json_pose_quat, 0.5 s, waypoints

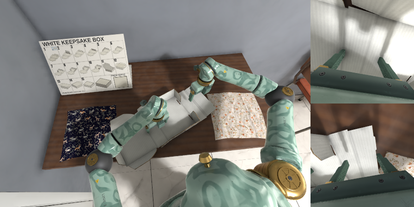R 582 -311 43, -1 6 -100, 7 -100 -6, 82. L 541 -39 15, 2 0 -100, 8 -100 0, 96. Base. Camera 270 90 764, 45 -21 -87, -46 -89 -2
{"right": {"position": [0.582, -0.311, 0.043], "rotation": [0.030, -0.999, -0.035, 0.003], "gripper": 0.082}, "left": {"position": [0.541, -0.039, 0.015], "rotation": [0.001, -0.999, -0.042, -0.009], "gripper": 0.096}, "base": [0.000, 0.000, 0.000]}

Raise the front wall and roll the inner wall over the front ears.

{"right": {"position": [0.583, -0.306, 0.048], "rotation": [0.036, -0.999, -0.037, 0.003], "gripper": 0.080}, "left": {"position": [0.541, -0.038, 0.001], "rotation": [0.005, -0.999, -0.041, -0.008]}}
